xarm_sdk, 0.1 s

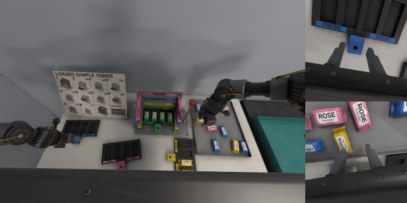R 456 -295 64, 0 0 -100, -100 -7 0, 43. L 340 461 50, 26 0 -96, 2 -100 1, 50. Base. Head 1 56. Camera 121 1 771, 56 1 -83, 2 -100 0
right.set_servo_cartesian([455.8, -295.3, 64.2, 179.9, -0.2, -86.0])
right.set_gripper_position(334)
left.set_servo_cartesian([340.4, 460.6, 49.5, 179.4, -15.2, 1.3])
left.set_gripper_position(383)
base.move(0.0, 0.0, 0.0)
head.move(1.0, 55.9)

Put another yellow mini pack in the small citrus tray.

right.set_servo_cartesian([487.0, -303.6, 52.1, 180.3, -0.3, -85.2])
left.set_servo_cartesian([340.7, 461.0, 49.3, 179.4, -15.2, 1.4])
